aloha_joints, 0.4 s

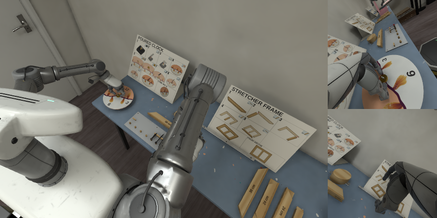R joints 101 17 -147 144 -159 114 -2, 457 -230 192, 52 -9 -85, 84 -11 53, 41, tips 12 11 130, 16 90 132, 6 47 80, -11 44 72. L joints 42 63 -56 86 108 -56 -66, 600 356 50, -2 1 -100, -16 99 1, 16, tips 16 -28 122, 17 -73 123, 7 -47 80, -11 -43 71. Torso joints 872. Base. Camera 65 -276 1004, 50 27 -82, 47 -88 -1
[0.728, 1.094, -0.977, 1.505, 1.878, -0.978, -1.145, 0.16, 0.016, -0.028, 0.122, 0.017, -0.073, 0.123, 0.007, -0.047, 0.080, -0.011, -0.043, 0.071, 1.760, 0.303, -2.557, 2.512, -2.777, 1.995, -0.038, 0.40, 0.012, 0.011, 0.130, 0.016, 0.090, 0.132, 0.006, 0.047, 0.080, -0.011, 0.044, 0.072, 0.872, 0.000, 0.000, 0.000]

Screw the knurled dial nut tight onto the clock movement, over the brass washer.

[0.531, 1.177, -0.969, 1.805, 1.135, -0.600, 0.026, 0.16, 0.016, -0.028, 0.122, 0.017, -0.073, 0.123, 0.007, -0.047, 0.080, -0.011, -0.044, 0.071, 1.759, 0.302, -2.556, 2.510, -2.777, 1.994, -0.039, 0.40, 0.012, 0.011, 0.130, 0.017, 0.090, 0.131, 0.006, 0.047, 0.080, -0.011, 0.044, 0.072, 0.872, 0.000, 0.000, 0.000]
